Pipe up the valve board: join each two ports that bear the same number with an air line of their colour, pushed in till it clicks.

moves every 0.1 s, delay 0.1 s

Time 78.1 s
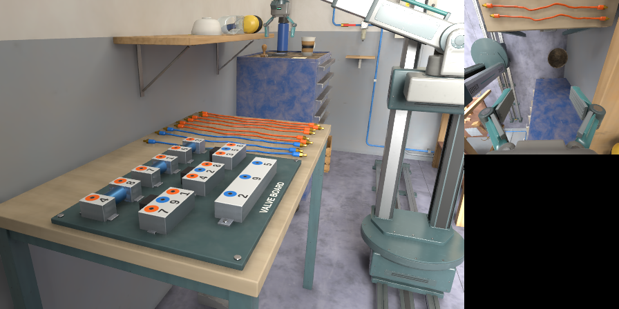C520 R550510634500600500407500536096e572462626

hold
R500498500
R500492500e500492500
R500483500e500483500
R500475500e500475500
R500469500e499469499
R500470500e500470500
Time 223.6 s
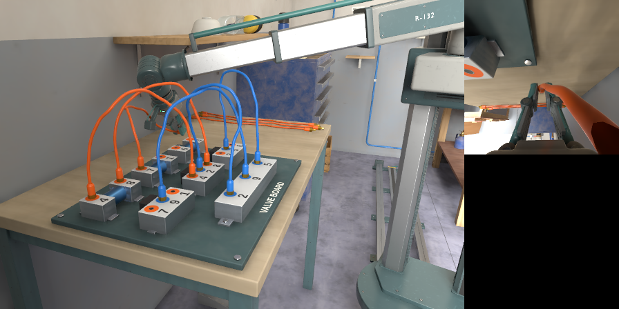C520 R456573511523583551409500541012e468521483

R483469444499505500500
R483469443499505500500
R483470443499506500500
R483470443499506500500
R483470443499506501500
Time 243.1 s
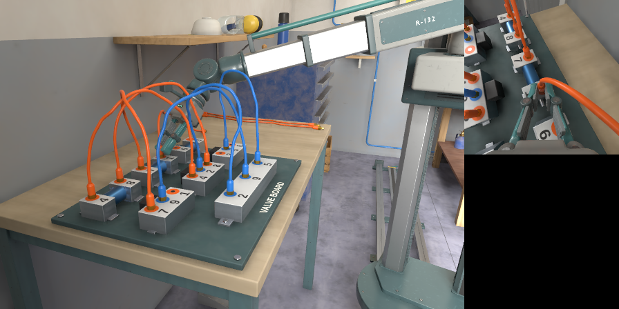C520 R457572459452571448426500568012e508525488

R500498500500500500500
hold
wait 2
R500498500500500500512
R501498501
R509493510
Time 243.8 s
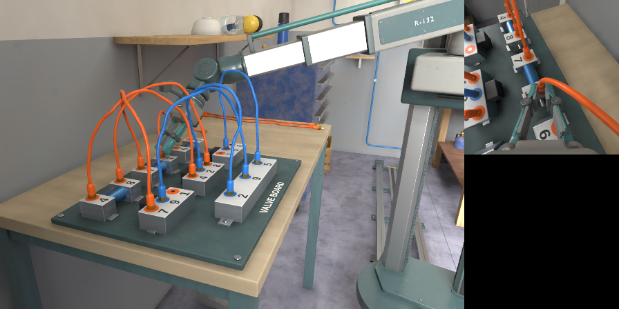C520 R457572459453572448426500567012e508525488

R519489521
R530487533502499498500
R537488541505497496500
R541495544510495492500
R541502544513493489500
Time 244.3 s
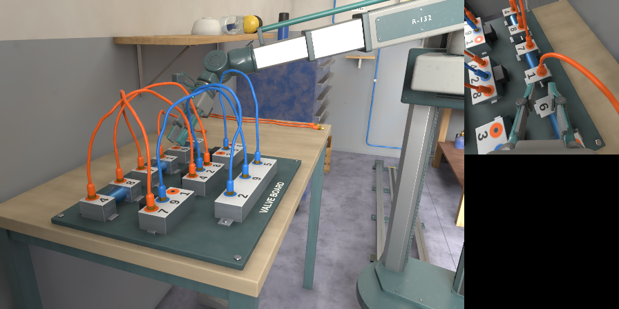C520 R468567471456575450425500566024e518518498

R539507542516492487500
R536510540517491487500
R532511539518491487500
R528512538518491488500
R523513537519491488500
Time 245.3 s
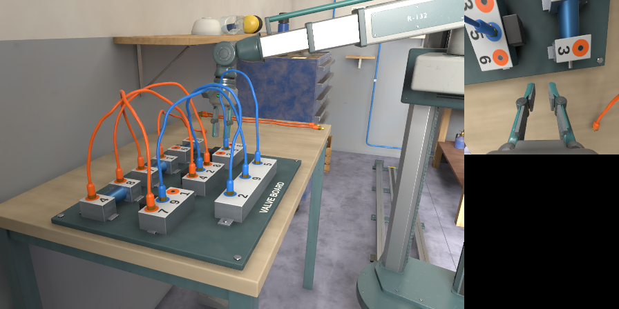C520 R492577505496600492410500544024e518515506

R500514533520491492500
R496513533520492492500
R491509532521492493500
R485505532521492493500
R476499531521492494500
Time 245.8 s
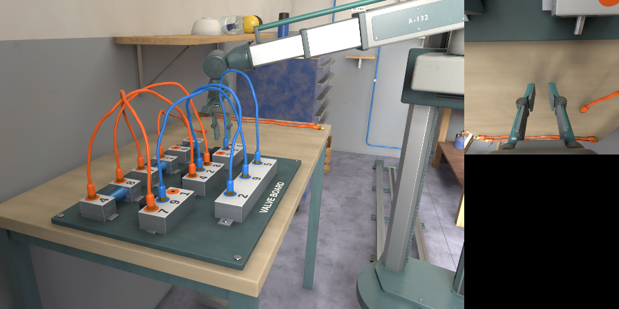C520 R492582519507598520406500533024e512520504

R467493530521493494500
R460487528520494495500
R456483525518495496500
R461483520515496497500
R469486514512496498500
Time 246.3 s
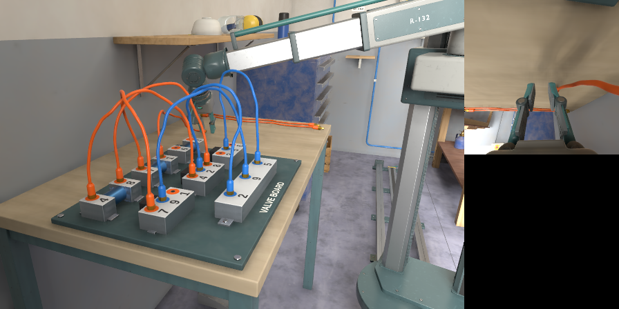C520 R477578533512586550403500523024e495524502

R482492508
hold
R498499502501500500500
R500500501
hold
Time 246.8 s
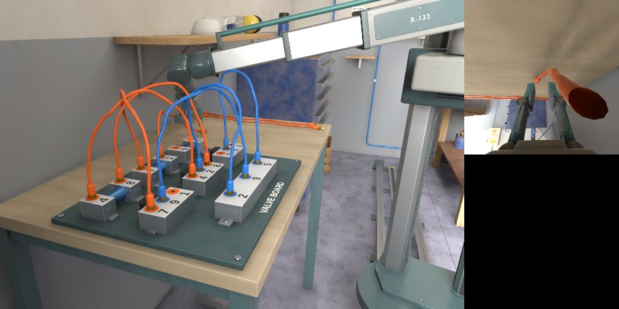C520 R469575536512580559402500519024e487524501

hold
hold
R503504506498504500500
R506508513496508501500
R508513519495510501500
R509516519495510501500
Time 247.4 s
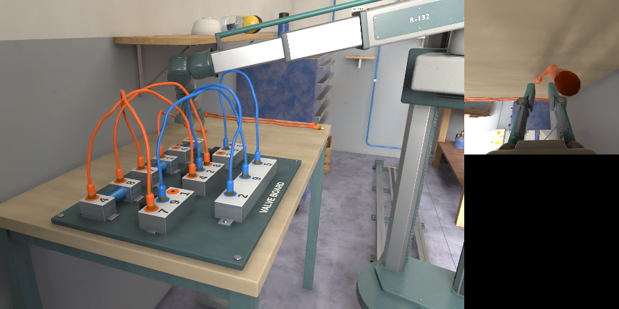C520 R470576539515581556403500525024e486524504

R508517517496509501500
R507516514496507501500
R505514511498505501500
R503512508
hold
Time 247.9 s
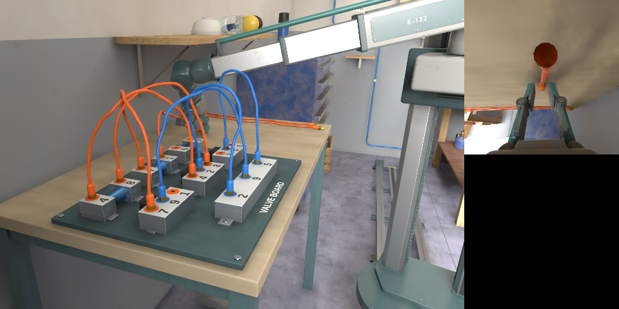C520 R474584546520585550407500536024e487530514

hold
R500501500
R500500500499500500476
hold
R500500500
hold
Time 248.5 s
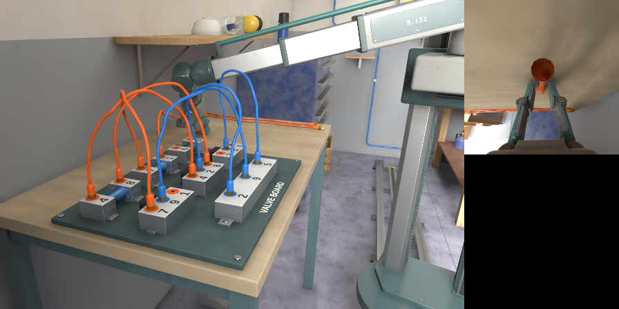C520 R474585547520585549407500537024e487530515

hold
hold
hold
hold
hold
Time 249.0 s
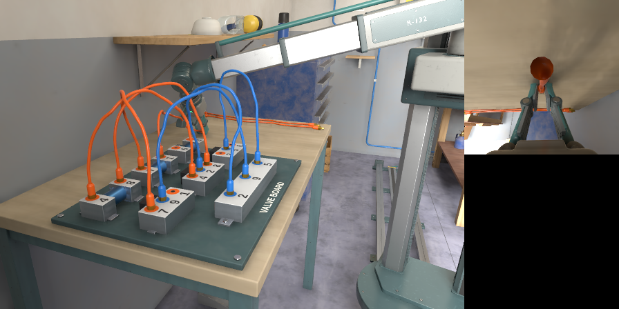C520 R474585547520585549407500537013e487530515

hold
R502490493501500500500
R503482484502501499500
R506485466505501498500
R507495451508502497500
R507503440508504497500
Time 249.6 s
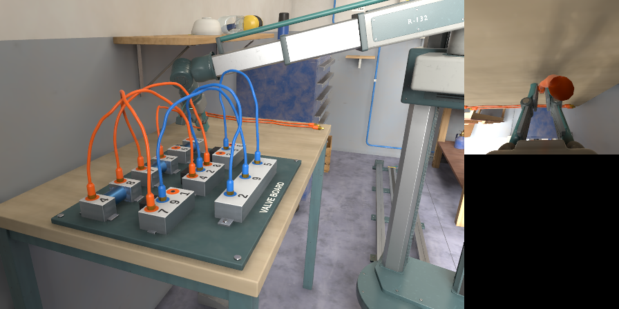C520 R475580541521584551407500537012e487527509

R507503437506506498500
R507494437501510499500
R507484438497513501500
R506475440493516503500
R506470442492517505500
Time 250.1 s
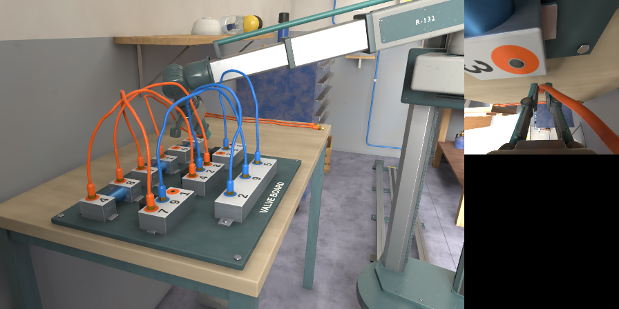C520 R478579514528580553412500547012e486528483

R506466443491518506500
R506463445490519507500
R506462446490519508500
R505461449490519508500
R504460450491518509500
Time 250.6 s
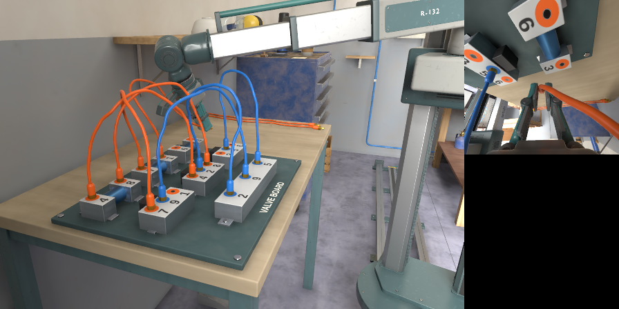C520 R480562486532589531431499572012e487506469

R504460451491518510500
R504459453492519511500
R504460454493519511500
R504460455493518511500
R503461456494518512500
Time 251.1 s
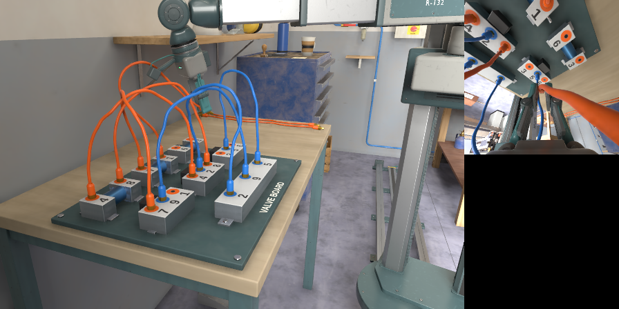C520 R482545466524596514452500588012e493490462

R503461456494518513500
R503463457495518513500
R503465456496518513500
R503467457497518514500
R503470458497517514500
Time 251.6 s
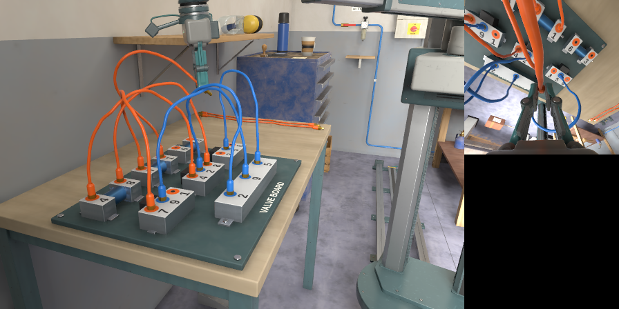C520 R483528446506600502478500598012e503473450

R503472459498517514500
R502475459499517514500
R502477459500518514500
R502482460501517515500
R502486462501517515500
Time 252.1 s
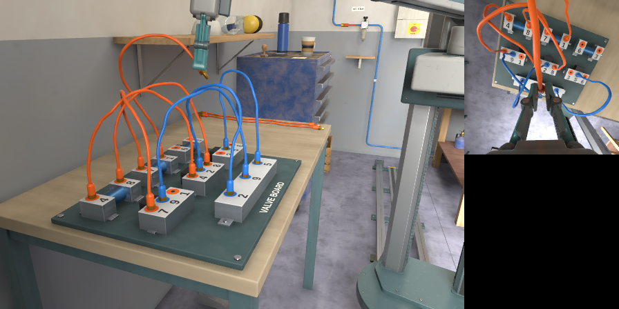C520 R484516427485599501505500600012e516463435

R502494463502517515500
R502501464503517515500
R501513467504516516500
R501525470505515516500
R499541475506513515500
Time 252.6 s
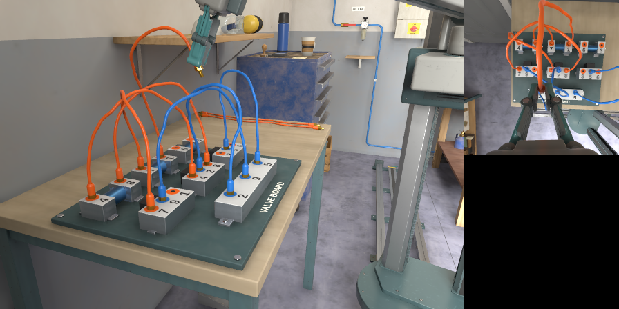C520 R484514411464592512532500595012e527465415

R497553479506512514500
R494561485506510513500
R491563490505509511500
R487562496505508509500
R483561501504506507500
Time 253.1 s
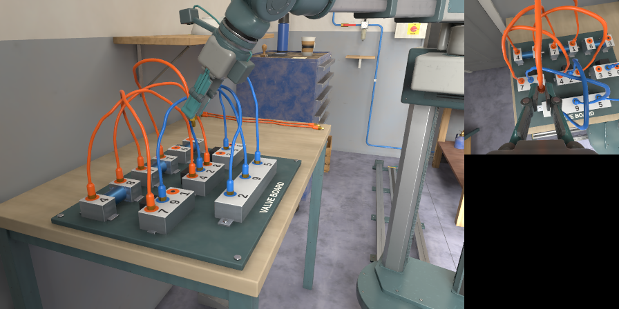C520 R482537402449581529549500587012e532490399

R480557506503504505500
R479551509502503504500
R481540510
R485530508
R491517505
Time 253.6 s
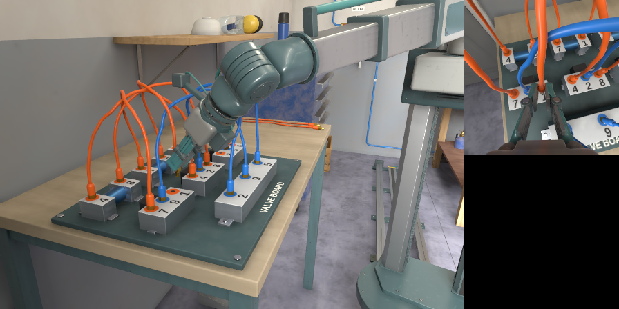C520 R473563405444575537555500584012e525517397

hold
hold
hold
R500504501
R500508501
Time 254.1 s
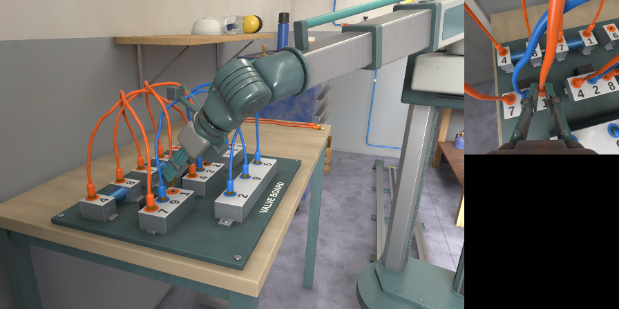C520 R471566406444575536555500584012e524518398

R500509501
R500508500
R500507500
R500507500
R500507500
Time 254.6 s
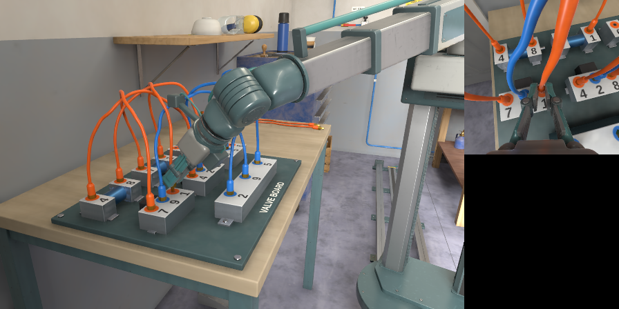C520 R471569406444575537555500584012e524521398

R500509500499500499500
R499511500499501498500
R499513501499501497500
R499514501
R499516501499500497500
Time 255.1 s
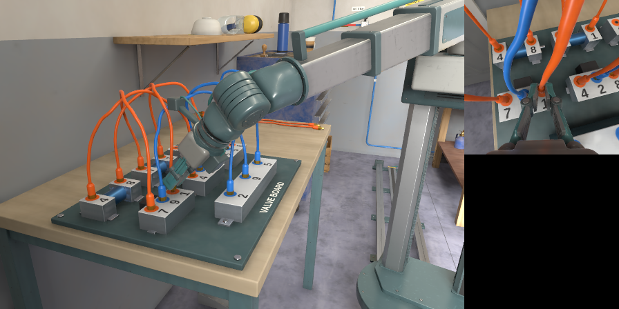C520 R471571406445575537555500583012e523523398

R499518501
R499520501
R499520501
hold
R499511500
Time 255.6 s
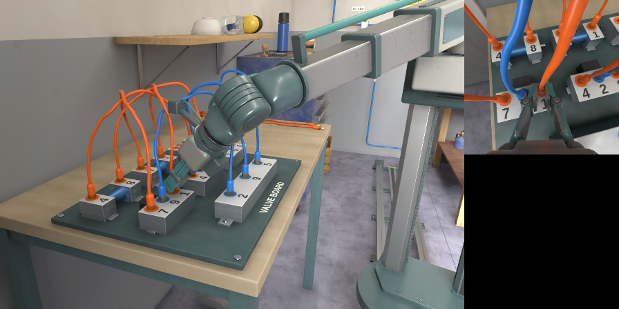C520 R471572406444575536555500584012e523524398

R499506500499501498500
R500502500500501499500
R500498500500500500500
R500497500
hold
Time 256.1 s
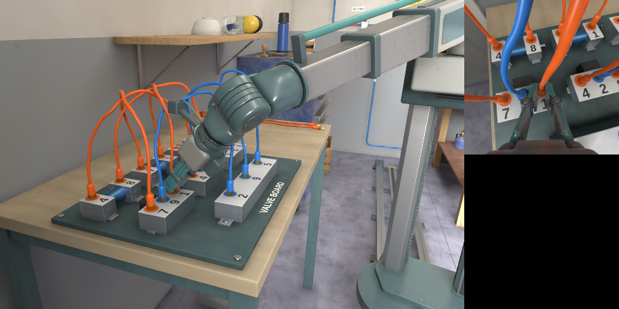C520 R471572406444575537555500584012e523524398

hold
R500498500500500500511
R502498499
R512495493
R524492485
R538489476
R548487471499500499500
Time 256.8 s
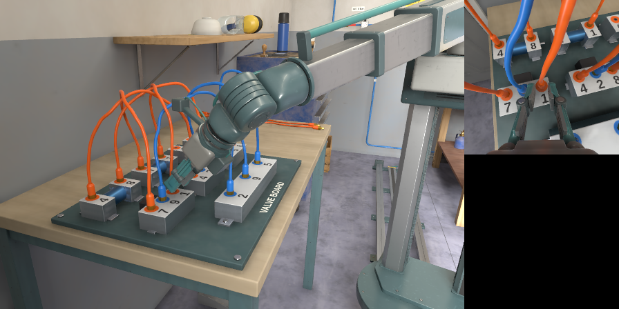C520 R475570404445575537555500584024e527522396

R556488475498500496500
R560491483496500493500
R560496500493500488500
R558499516490499485500
R550502534489499483500
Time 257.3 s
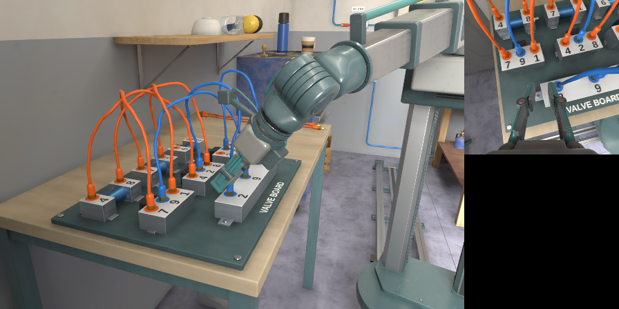C520 R499565394450580533555500584024e546515391

R542503547489499482500
R535503555489499482500
R531502557489498483500
R528502559490498484500
R526502559491498484500
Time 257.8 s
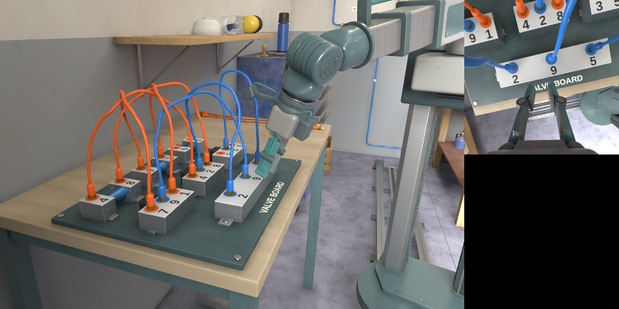C520 R518566414473595517553500585024e555508418

R524502560491499485500
R524502561492499485500
R523502561492498486500
R522502561493498486500
R521503561493498486500
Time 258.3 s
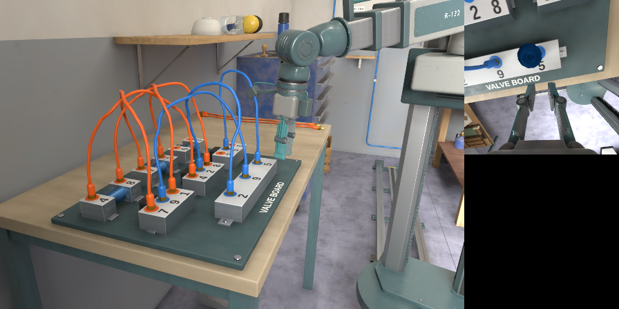C520 R530567441495600502551500586024e556506448

R521503562493499487500
R521503562494499488500
R520503562494498488500
R519503562495498489500
R518503562495498489500
